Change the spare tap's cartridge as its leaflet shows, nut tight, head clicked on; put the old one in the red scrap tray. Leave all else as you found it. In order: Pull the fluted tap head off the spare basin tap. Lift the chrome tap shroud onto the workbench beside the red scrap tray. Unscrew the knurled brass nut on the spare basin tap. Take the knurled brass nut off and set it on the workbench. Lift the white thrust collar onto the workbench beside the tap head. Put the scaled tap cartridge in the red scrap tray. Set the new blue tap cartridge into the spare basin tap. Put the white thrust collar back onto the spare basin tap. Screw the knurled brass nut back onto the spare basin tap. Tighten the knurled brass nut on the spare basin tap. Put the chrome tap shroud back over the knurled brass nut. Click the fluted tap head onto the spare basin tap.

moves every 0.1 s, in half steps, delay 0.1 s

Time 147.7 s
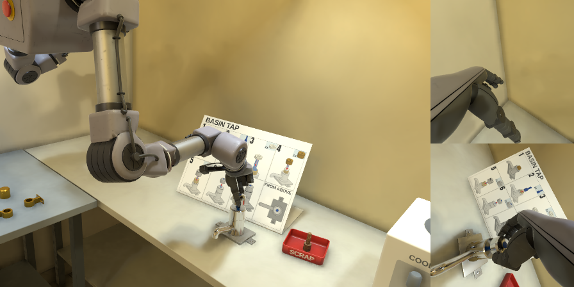C521 R528636498528596498507500600033t515523624i523571625m505571625r488543555l472540551e457576420 L403561658544587523529510405096t515512623i526395624m505394625r484394622l460398603e341568574

hold
hold
R500508500
R498516499
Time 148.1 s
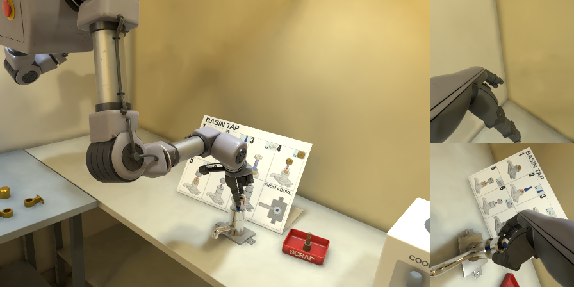C521 R528637498528596498507500600033t515523624i523571625m505571625r488543555l472540551e457576420 L403561658544587523529510405096t515512623i526395624m505394625r484394622l460398603e341568574

R498522499
R498522499
R498520499
R498520499
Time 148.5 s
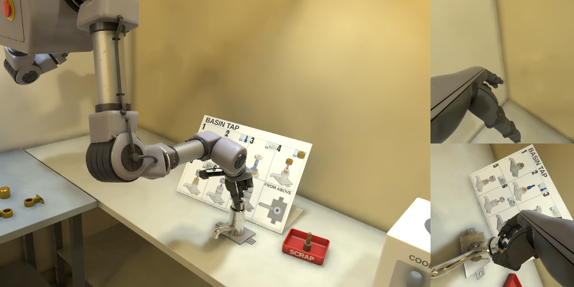C521 R528640498528596499507499600033t515523624i523571625m505570625r488543555l472540551e456577421 L403561658544587523529510405096t515512623i526395624m505394625r484394622l460398603e341568574

R496520498
R496518498
R497510496
R497502496
R497494496t504539485i498481495
